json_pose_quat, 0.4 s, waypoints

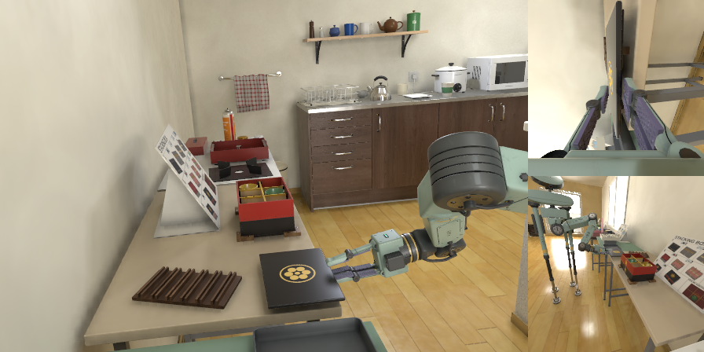R 594 355 830, 37 91 -19, -8 -17 -98, 24. Base. Camera -78 847 1290, 86 -43 -28, -46 -88 -7
{"arm": {"position": [0.594, 0.355, 0.830], "rotation": [0.626, -0.755, 0.152, -0.121], "gripper": 0.024}, "base": [0.000, 0.000, 0.000]}

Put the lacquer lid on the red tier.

{"arm": {"position": [0.602, 0.374, 0.829], "rotation": [0.626, -0.755, 0.153, -0.121]}}
